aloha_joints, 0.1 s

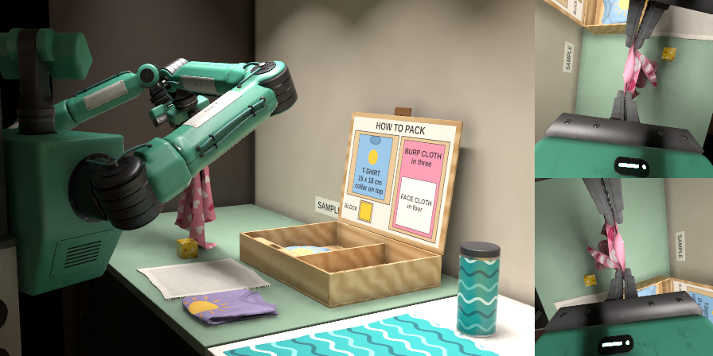R joints 120 14 -93 95 -88 85 12, 593 42 297, 46 5 -89, 83 -37 41, 4. L joints 100 40 -71 93 103 -85 -61, 636 132 297, 22 -44 -87, -83 38 -41, 2. Torso joints 505. Base. Camera -780 -1219 493, 79 59 -15, 60 -80 0
[1.742, 0.699, -1.243, 1.629, 1.796, -1.479, -1.073, 0.02, 2.087, 0.251, -1.616, 1.650, -1.529, 1.484, 0.206, 0.04, 0.505, 0.000, 0.000, 0.000]

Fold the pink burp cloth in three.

[1.746, 0.689, -1.251, 1.623, 1.799, -1.475, -1.079, 0.01, 2.088, 0.261, -1.617, 1.657, -1.529, 1.486, 0.211, 0.04, 0.506, 0.000, 0.000, 0.008]
